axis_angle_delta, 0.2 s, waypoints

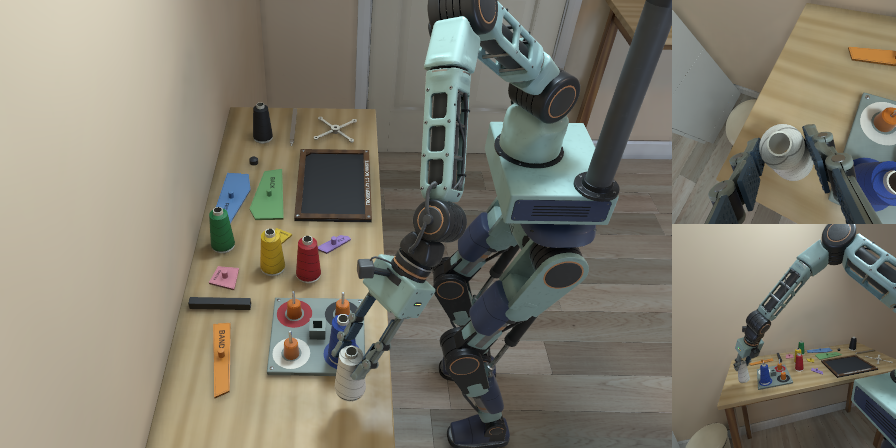R 420 514 147, 47 35 -81, 59 -81 0, 44. Base. Camera 446 1174 1057, 1 -74 -67, -100 -1 1

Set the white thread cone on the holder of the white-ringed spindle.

position: 3.1 -2.9 3.4; rotation: -0.01 -0.01 -1.00 5.3; gripper: 3.4
base: 0.0 0.0 0.0
